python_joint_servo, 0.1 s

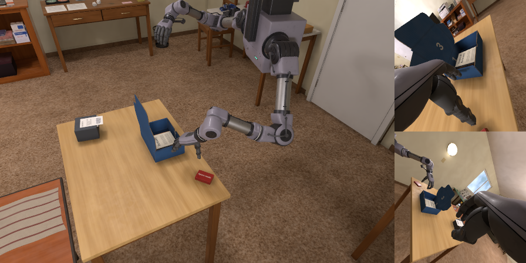R joints 20 68 113 114 -64 -44, 492 -331 1107, 29 35 -89, 34 83 44, 30, tips 15 24 125, 22 69 126, 5 69 125, -13 70 121, -33 70 109. L joints 3 34 115 53 -76 -28, 474 335 853, 7 1 -100, -73 68 -4, 96, tips 15 8 124, 26 -102 125, 5 -103 125, -16 -102 121, -39 -99 105. Torso joints 422. Base. Camera 637 1200 1702, -17 -75 -64, -98 21 2
right.servo_j([0.352, 1.191, 1.980, 1.998, -1.118, -0.765])
right.gripper.move(0.030)
right.move_thumb(0.015, 0.024, 0.125)
right.move_index(0.022, 0.069, 0.126)
right.move_middle(0.005, 0.069, 0.125)
right.move_ring(-0.013, 0.070, 0.121)
right.move_little(-0.033, 0.070, 0.109)
left.servo_j([0.048, 0.595, 2.004, 0.927, -1.333, -0.488])
left.gripper.move(0.096)
left.move_thumb(0.015, 0.008, 0.124)
left.move_index(0.026, -0.102, 0.125)
left.move_middle(0.005, -0.103, 0.125)
left.move_ring(-0.016, -0.102, 0.121)
left.move_little(-0.039, -0.099, 0.105)
torso.move(0.422)
base.move(0.000, 0.000, 0.000)

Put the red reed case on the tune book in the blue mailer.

right.servo_j([0.354, 1.189, 1.980, 1.995, -1.121, -0.764])
right.move_index(0.023, 0.069, 0.126)
right.move_ring(-0.013, 0.069, 0.121)
left.servo_j([-0.158, 0.886, 2.035, 1.030, -1.039, -0.264])
left.gripper.move(0.095)
left.move_thumb(0.015, 0.008, 0.125)
left.move_index(0.025, -0.101, 0.125)
left.move_middle(0.005, -0.102, 0.125)
